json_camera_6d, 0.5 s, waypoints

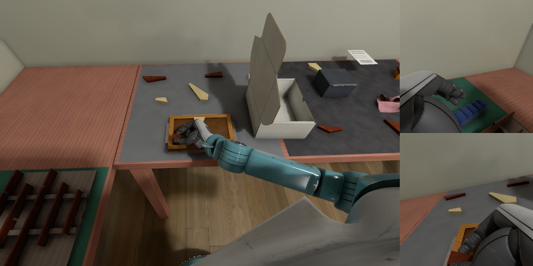R -69 11 625, -82 24 52, 14 -79 59, 5, tips 16 32 125, 16 61 126, 6 44 67. L -507 247 307, 25 -27 93, 95 24 -19, 96, tips 15 12 123, 21 -106 124, 4 -106 125. Base. Head -27 53. Camera 552, 0 -61 -79
{"right": {"position": [-0.069, 0.011, 0.625], "rotation": [-0.554, -0.559, -0.617, 0.143, -0.794, 0.591], "gripper": 0.005, "thumb": [0.016, 0.032, 0.125], "index": [0.016, 0.061, 0.126], "middle": [0.006, 0.044, 0.067]}, "left": {"position": [-0.507, 0.247, 0.307], "rotation": [0.175, -0.931, -0.321, 0.952, 0.243, -0.186], "gripper": 0.096, "thumb": [0.015, 0.012, 0.123], "index": [0.021, -0.106, 0.124], "middle": [0.004, -0.106, 0.125]}, "base": [0.000, 0.000, 0.000], "head": [-0.476, 0.919]}

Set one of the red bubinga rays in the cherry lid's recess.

{"right": {"position": [-0.069, 0.016, 0.628], "rotation": [-0.559, -0.548, -0.622, 0.123, -0.797, 0.592], "gripper": 0.000, "thumb": [0.016, 0.036, 0.123], "index": [0.016, 0.056, 0.125], "middle": [0.006, 0.044, 0.067]}, "left": {"position": [-0.507, 0.247, 0.307], "rotation": [0.174, -0.931, -0.320, 0.952, 0.242, -0.186], "gripper": 0.096, "thumb": [0.015, 0.012, 0.123], "index": [0.021, -0.106, 0.124], "middle": [0.004, -0.106, 0.125]}, "base": [0.000, 0.000, 0.000], "head": [-0.476, 0.919]}
